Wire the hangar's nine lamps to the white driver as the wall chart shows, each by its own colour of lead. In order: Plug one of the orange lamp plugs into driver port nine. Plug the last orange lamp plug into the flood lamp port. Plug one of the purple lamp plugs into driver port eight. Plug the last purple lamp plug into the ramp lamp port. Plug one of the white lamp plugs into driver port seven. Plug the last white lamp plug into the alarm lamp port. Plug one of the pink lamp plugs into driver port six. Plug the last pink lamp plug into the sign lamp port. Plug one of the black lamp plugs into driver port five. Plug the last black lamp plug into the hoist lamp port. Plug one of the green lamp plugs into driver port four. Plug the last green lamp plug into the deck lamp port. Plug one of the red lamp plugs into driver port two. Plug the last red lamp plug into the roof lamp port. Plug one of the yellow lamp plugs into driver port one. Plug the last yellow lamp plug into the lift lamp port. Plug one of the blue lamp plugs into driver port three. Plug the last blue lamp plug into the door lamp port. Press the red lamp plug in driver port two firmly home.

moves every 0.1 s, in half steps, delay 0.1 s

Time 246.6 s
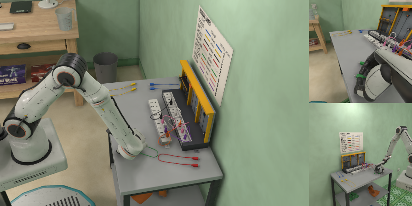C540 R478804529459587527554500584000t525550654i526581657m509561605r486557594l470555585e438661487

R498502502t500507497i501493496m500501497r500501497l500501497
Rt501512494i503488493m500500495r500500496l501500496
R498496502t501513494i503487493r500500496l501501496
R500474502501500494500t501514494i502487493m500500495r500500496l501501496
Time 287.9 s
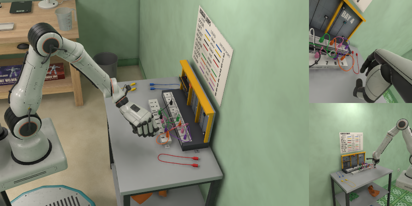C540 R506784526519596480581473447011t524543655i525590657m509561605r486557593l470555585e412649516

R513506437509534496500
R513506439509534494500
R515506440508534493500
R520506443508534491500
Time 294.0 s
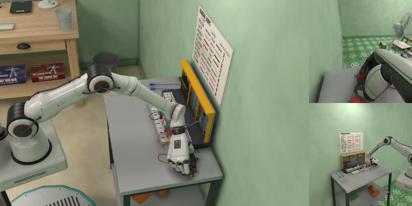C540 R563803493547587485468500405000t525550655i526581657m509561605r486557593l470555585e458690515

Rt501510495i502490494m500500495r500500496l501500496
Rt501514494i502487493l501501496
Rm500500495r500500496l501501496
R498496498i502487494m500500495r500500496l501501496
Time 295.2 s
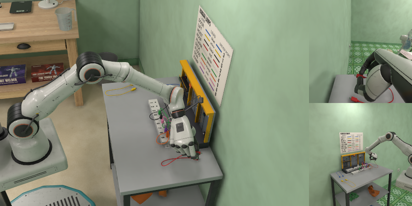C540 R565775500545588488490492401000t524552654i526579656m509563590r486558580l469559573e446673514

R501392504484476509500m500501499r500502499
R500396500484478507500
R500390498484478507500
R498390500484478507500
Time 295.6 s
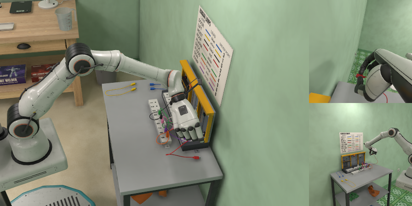C540 R565752501542589485509479403000t525552654i528579657m509564589r486560579l469559572e438664512

R498390500482478506500
R498392500482480506500
R498396500483482505500
R498398498481482504500
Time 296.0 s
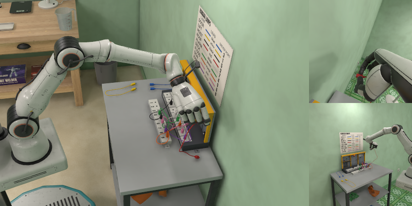C540 R565728501540590480526468409000t525552654i528579657m509564589r486560579l469559572e430657510

R489400496478482508500
R473416494478482510500
R451442490476484515500
R433470486477486522500
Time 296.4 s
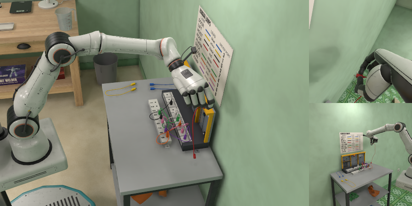C540 R562710500537588472539458418000t525552654i528579657m509564589r486560579l469559572e424653509

R426490484477486524500
R420498481477486524500
R418500481478486526500
R422500483478486526500
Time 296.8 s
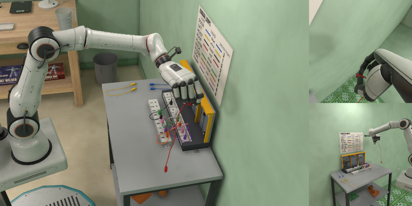C540 R544706495525587458557451434000t525552654i528579657m509564589r486560579l469559572e408645504

R420500483478488526500t503513494i500487492r499501500
R418500483476488526500
R421498485477486524500
R426500494479484524500
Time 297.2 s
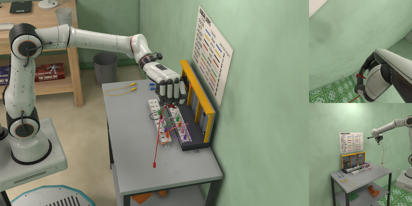C540 R528705492516583447571452447000t525552654i526579656m509564589r485561580l469559572e398642501

R432500510479482524500
R446500525479480522500
R456500542479478520500
R462500553480476518500
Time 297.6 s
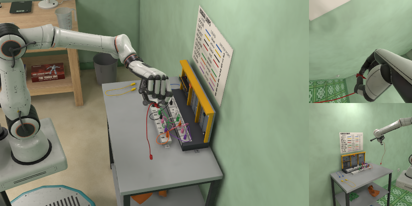C540 R513705494512574434586458470000t525551654i526579656m509564589r485561580l469559572e385641496

R468502556480476516500
R467502558480476516500
R467502558481476514500
R466502562483474513500
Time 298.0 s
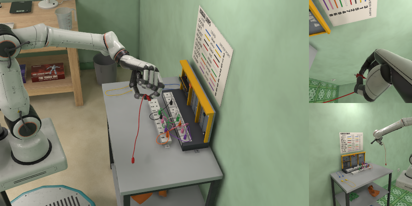C540 R505704506518564425594466493000t525551654i526579656m509564589r485561580l469559572e382640495

R458500575488472510500
R451502586494472507500
R446510589499472506500
R446524589497472505500
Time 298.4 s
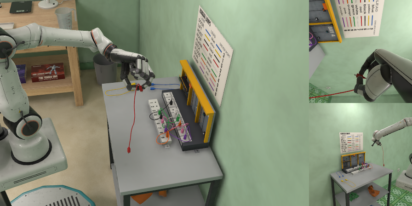C540 R497705524531558424594472517000t525551654i526579656m509564589r485561580l469559572e378641491

R453548576492476509500
R464570564487482514500
R484590556482488517500
R504600548480494516500
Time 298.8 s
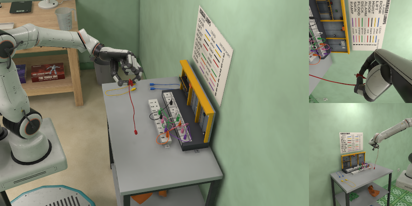C540 R488716540539553425592480534000t525551654i526579656m509564589r485561580l469559572e383640497

R520600549480498516500
R530592551485500513500
R535586557488500510500
R540580562492498507500
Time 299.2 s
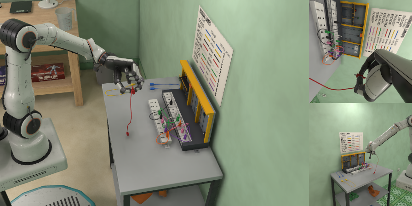C540 R492734549535546419593494537000t525551654i526579656m509564589r485561580l469559572e393643514

R541570566497498503500
R543564568500498502500
R546560573
R547554575504498499500
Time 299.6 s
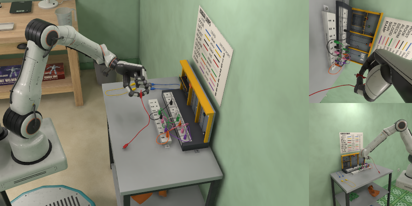C540 R502751566533542416593501537000t525551654i526579656m509564589r485561580l469559572e409657538

R549552576507498497500
R549552576509496496500
R546552571509496494500
R543552566509498494500
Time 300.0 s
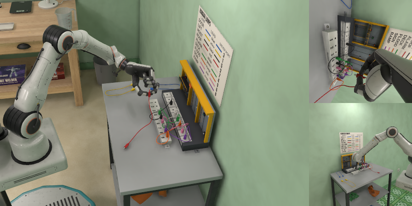C540 R513763583534544417593499537000t525551654i526579656m509564589r485561580l469559572e417672552

R537550557509498496500
R530548543507496497500
R520546529
R513538517
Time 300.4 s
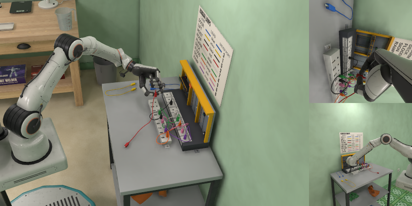C540 R520775594534546418593496537000t525551654i526579656m509564589r485561580l469559572e422686560

R507520508
R502506500
Rt501512495i502489494
Rt500507497i501493496m500500499r500501499
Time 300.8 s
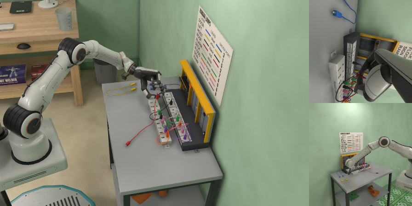C540 R521779596535546419593495537000t525551654i526579656m509564589r485561580l469559572e423688561

Rt500505498i501495497
hold
hold
R501498496m500500501
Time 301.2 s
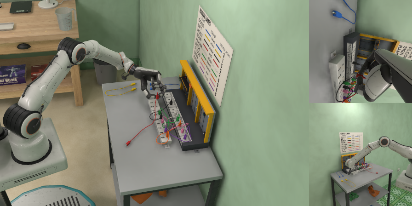C540 R521779596536547419592495538000t525551654i526580656m509564588r485562579l469559572e423688561

hold
hold
hold
R498514500t501507497i502492496
R498530500498500500500t501508497
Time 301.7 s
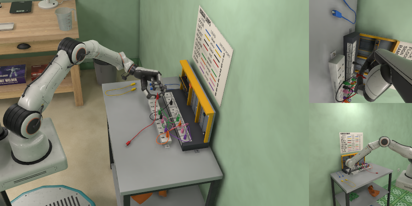C540 R522779596536547419592495538000t525551654i526580656m509564589r485562579l469559572e423688561

R498536500496500501500t501509496i502491495
R498532498t501508497i501492496
R498526498
R498520498
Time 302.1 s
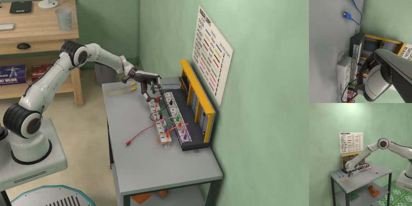C540 R521787596535545418593496538000t525552654i526580656m509564589r485562579l469559572e424694563

R498514498
R498510498
R498508498500500498500
R498506498501500496500
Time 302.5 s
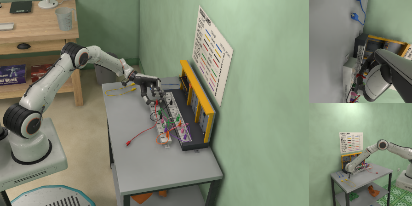C540 R521790596535545418593496538000t525552654i526580656m509564589r485562579l469559572e425695564

R499508496503500495500t501510496i502490495
R499508494t502512494i502488493
R497508493500500498500t503514493i503486492
Rt503516492i503484491
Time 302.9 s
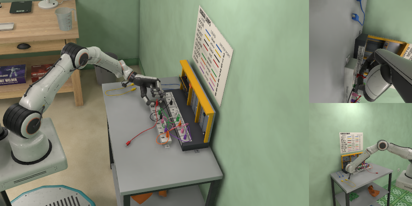C540 R521791597537546419592492538000t524552654i526580656m509564589r485562579l469559572e425696564

R497506495500500500500t503518492i503482490
Rt503518491i503481489
hold
R497504493
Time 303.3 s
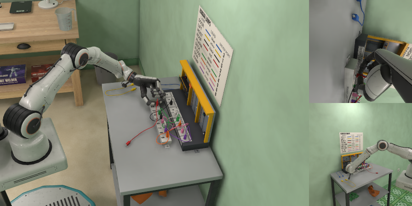C540 R521791597537546419592492538000t524553653i529580657m509564589r485562579l469559572e424696564

R498504491502500492500
R496506489506500483500
R496508489508500483500
R498510489504500491500
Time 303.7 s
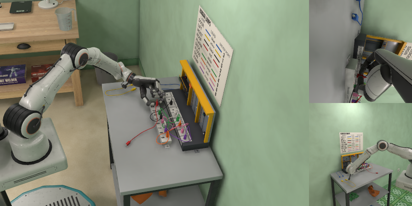C540 R521792596541545421591483537000t523553653i527580657m509564589r485562579l469559572e424696565

R498514489501500496500
R500516490498500498500
R500518490500502498500
R498518489500502498500t506517492
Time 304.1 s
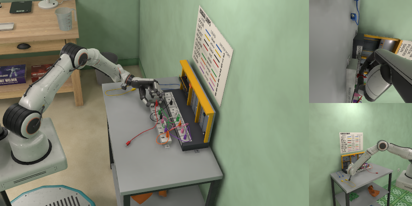C540 R521793596543545422590479537000t523553653i527580656m509564589r485562579l469559572e424698565

R498512489500500498500
hold
R500510490497502503500
R502506492494502507500
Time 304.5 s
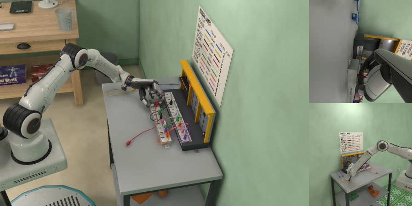C540 R521793596544545422590477537000t523553653i527580656m509564589r485562579l469559572e424697565

R501502494494500509500
R501496494496500509500
R501496494496500507500
hold
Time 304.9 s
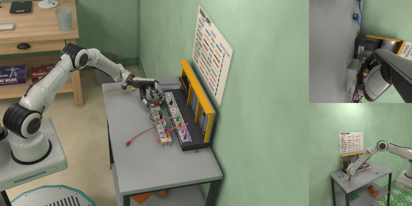C540 R521793596541545421591484537000t524552653i527580657m509564589r485562579l469559572e424697565

hold
Rt504516492i502483490
Rt502508497i501492496
Rt501500500i501500500
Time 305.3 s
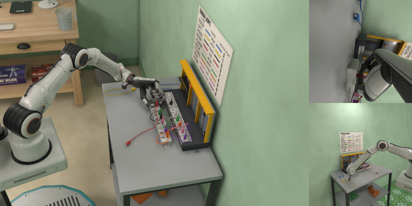C540 R521793596540545420592486538000t524552654i526580656m509564589r485562579l469559572e424697565

Rt500499500i501501500
Rt500498500i500502500
Rt500498500i500502500
Rt500496500i500504500
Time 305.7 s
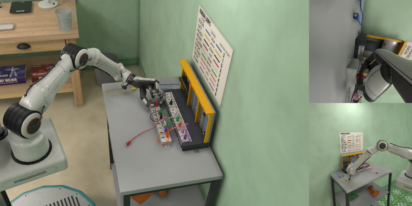C540 R521793596540545420592486538001t524550654i527582657m509564589r485562579l469559572e424697565

R498498498t500493501i499508500m500498507r500497506l501498505
Rt500495501m500499508r500498505l500498505
Ri498503500m500500508r500497509l501497508
Rm500500508r500499506l501499505
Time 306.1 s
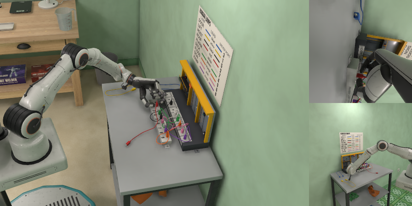C540 R521793596540545420592486538010t524544654i526589657m509562595r486559584l469557576e424697565

Rm500499507r500500505l501500504
Rm500500503r500500503l501500502
Rm500500503r500500503l500500502
Rl500500502
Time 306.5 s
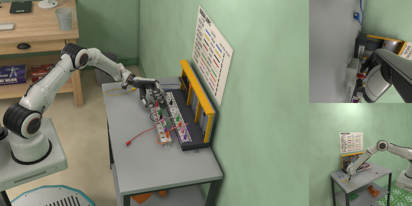C540 R521793596540545420592486538010t524544655i525589657m509562603r486558591l470556582e424697565

R491488512502498498500r500499502l500500502
R481474533502494498500
R468466555505492497500r500499501l501499501
R464468566507490495500
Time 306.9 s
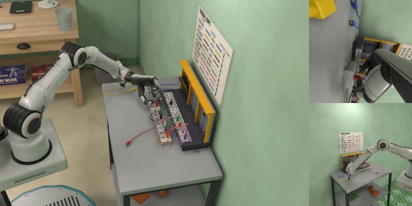C540 R519789601543546422590484540010t524544655i525589657m509562605r486557593l469556584e422696565

R461470539500484492500
R463472490490480488500
R470478451485476485500
R477480434485474483500
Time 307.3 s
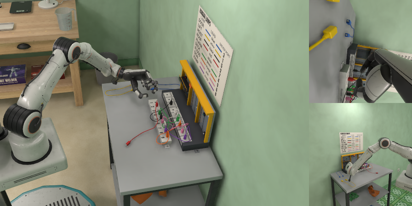C540 R511782605559538428581479555010t524544655i525589657m509562605r486557594l470555585e415687564

R482482431487474485500
R484482433487472485500
R483484437490470488500
R484490439496470491500
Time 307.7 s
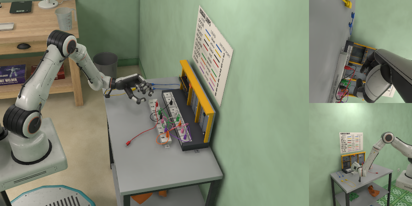C540 R508779594575526440566476572010t524544655i525589657m509562605r486557594l470555585e414678559

R487492444501470494500
R489496447504468499500
R488500448510468502500
R490506451513470507500
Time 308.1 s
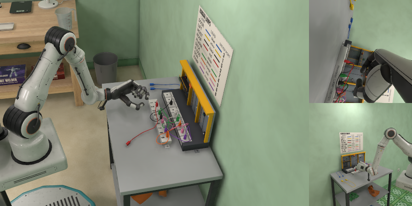C540 R506777584589524461545473585010t524544655i525589657m509562605r486557594l470555585e415669550

R492508453516472510500
R493506458518474512500
R492508460521476515500
R494508462523478515500
